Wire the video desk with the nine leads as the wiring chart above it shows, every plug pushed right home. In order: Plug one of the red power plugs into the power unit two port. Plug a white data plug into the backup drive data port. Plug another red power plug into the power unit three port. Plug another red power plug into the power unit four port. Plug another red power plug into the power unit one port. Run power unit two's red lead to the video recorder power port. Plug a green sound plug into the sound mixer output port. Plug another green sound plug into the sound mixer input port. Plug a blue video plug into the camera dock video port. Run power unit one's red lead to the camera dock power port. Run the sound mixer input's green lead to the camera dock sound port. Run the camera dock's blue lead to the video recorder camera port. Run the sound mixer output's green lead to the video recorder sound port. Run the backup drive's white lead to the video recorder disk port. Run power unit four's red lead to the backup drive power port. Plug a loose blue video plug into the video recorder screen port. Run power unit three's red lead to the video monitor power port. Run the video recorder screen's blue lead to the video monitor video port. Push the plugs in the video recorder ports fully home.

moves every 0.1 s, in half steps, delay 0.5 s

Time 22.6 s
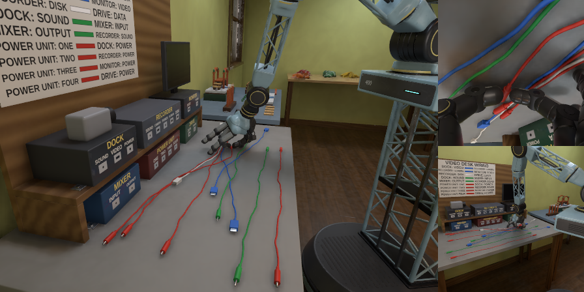C521 R516604524468589533411484457010t500476659i530599674m500509661r470608670e565436464

Ri500503497r500503497
Rt500498502
Rr500503497
Rt500497503r500505496
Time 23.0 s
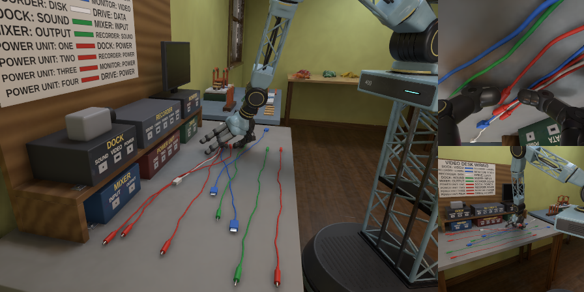C521 R516604523470589535411487456022t500474657i530620661m500520660r470620661e565437461

hold
Rr500502498
Rt500497503
R500500500
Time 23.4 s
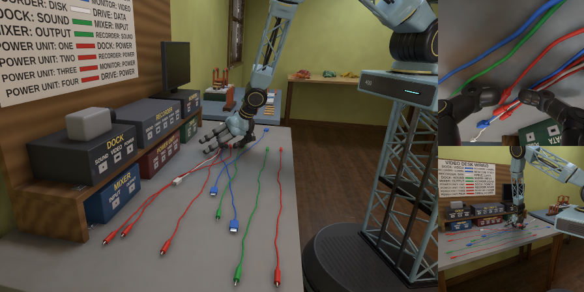C521 R516605523471589535411488456023t500474657i530624657m500520660r470621660e565438461

R500490500
R500478500
R499468502t500499500
R500470500t500502499
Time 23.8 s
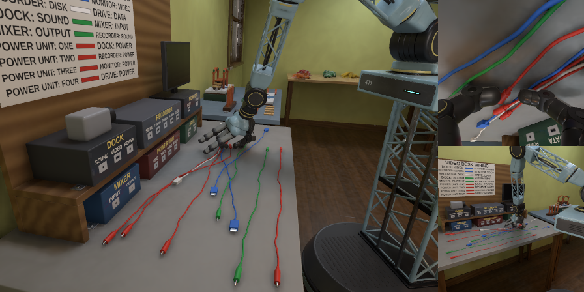C521 R516604523471589535411488456023t500474657i530624657m500520660r470625657e565438460

R500484500t500504498
Rt500504499
Rt500504499
hold
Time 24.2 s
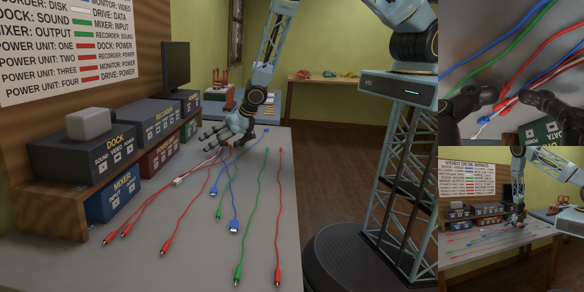C521 R516600523470589535411488456025t500472660i530624657m500520660r470624657e567434460

R502498501
R505494499500504500500
R508490498498508499500t500498500m500503500
R504490498498516496500t500495500m500506500
